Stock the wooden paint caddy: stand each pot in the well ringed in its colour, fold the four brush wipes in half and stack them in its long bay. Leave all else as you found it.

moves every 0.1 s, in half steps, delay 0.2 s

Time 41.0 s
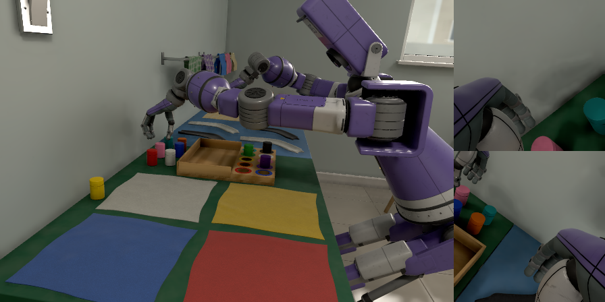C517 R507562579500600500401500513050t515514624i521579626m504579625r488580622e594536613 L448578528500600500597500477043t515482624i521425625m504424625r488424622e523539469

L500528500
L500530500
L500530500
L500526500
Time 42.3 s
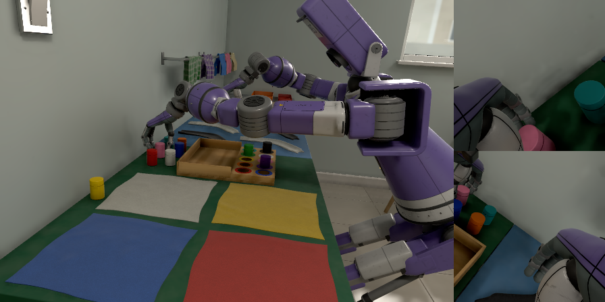C517 R507562579500600500401500513050t515514624i521579626m504579625r488580622e594536613 L448588528500600500597500478043t515482624i521425625m504424625r488424622e524545468

Lt500496500i500505500m500505500r500506500
Lt500501500i500503500m500501500
Lt500495499i500503499m500502499r500505500
Lt501488497i500504498m500503499
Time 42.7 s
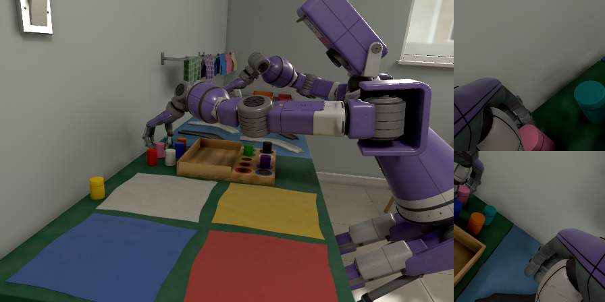C517 R507562579500600500401500513050t515514624i521579626m504579625r488580622e594536613 L448588528500600500597500477030t515476625i521430626m504432625r488433622e524545468

Lt501487497i500505499
Lt501491498i499504499
Li499506499m501504499
hold
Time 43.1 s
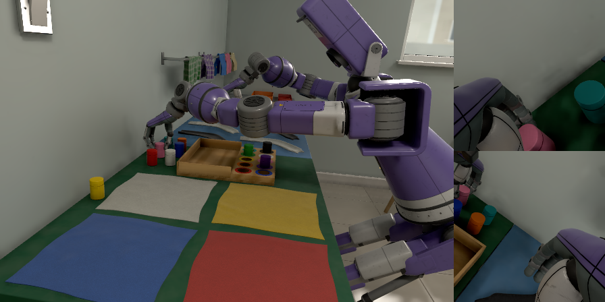C517 R507562579500600500401500513050t515514624i521579626m504579625r488580622e594536613 L448588528500600500597500478028t515474624i521430625m503432625r488436622e524545468

hold
L500482500
L500460500
L500434500
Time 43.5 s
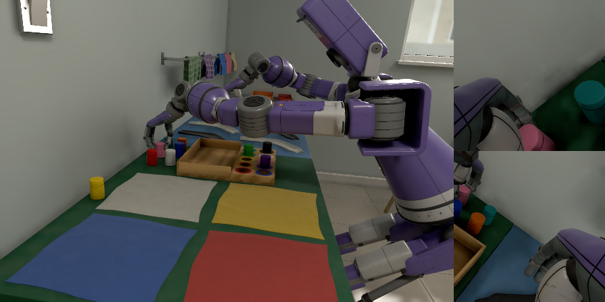C517 R507562579500600500401500513050t515514624i521579626m504579625r488580622e594536613 L448588528500600500597500478028t516474624i521430625m504432625r488436622e524545468

L502424500
L512420499e497454490
L529426495
L557454491500498500500t500490498i500506499
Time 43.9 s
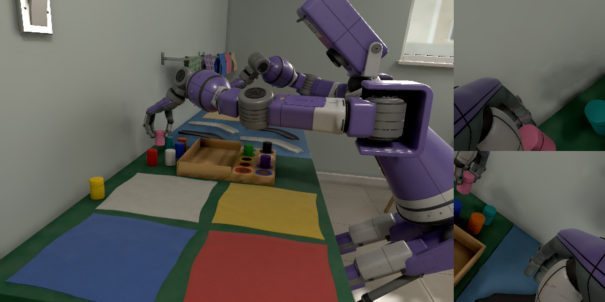C517 R507562579500600500401500513050t515514624i521579626m504579625r488580622e594536613 L448574528500600500597500478028t516474624i521430625m504432625r488436622e524539469

L584478486t500489498i500507499
L601498483500496500500t500487497m500505498
L607502482i500508498
L609504484500496498500
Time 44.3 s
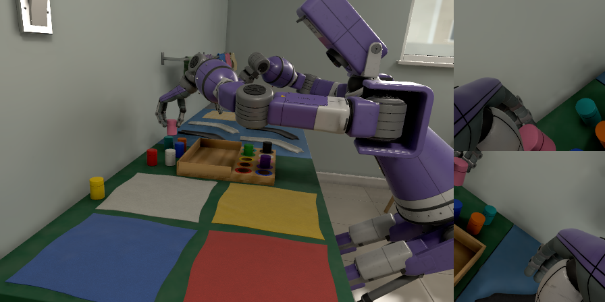C517 R507562579500600500401500513050t515514624i521579626m504579625r488580622e594536613 L461566526499600500598501478028t515474624i521431626m504432625r488436622e521536459

L609504482e499512460
L607502482498496498500e499504470
L609502482498496498500e500504480
L606504486e500494484
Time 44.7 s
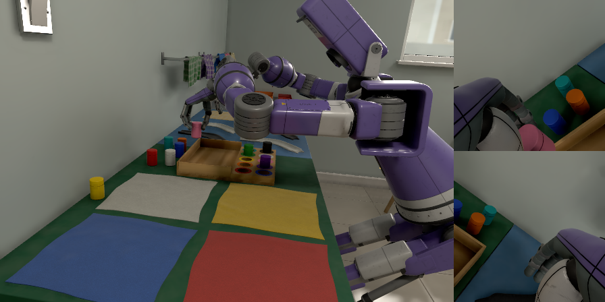C517 R507562579500600500401500513050t515514624i521579626m504579625r488580622e594536613 L483566523499600500598501481027t515474624i522431625m504432625r488437622e520540447

L607502484500498498500e500468482
L609502484500496498500e500446484
L607502484e503434494
L607502484498496496500e506426503
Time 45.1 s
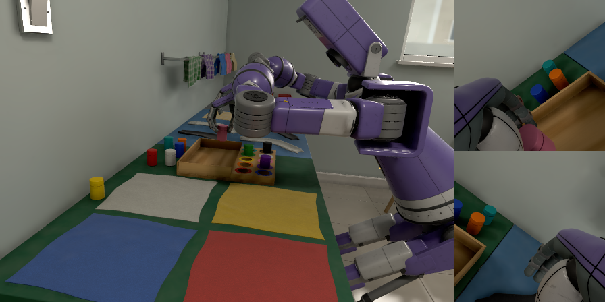C517 R507562579500600500401500513050t515514624i521579626m504579625r488580622e594536613 L505566519498600500599502483027t515474624i522431625m504432625r488437622e520538443

L609502484e511418513
L604502486500496498500e516412520
L594506487e521414527
L570518490e519436526
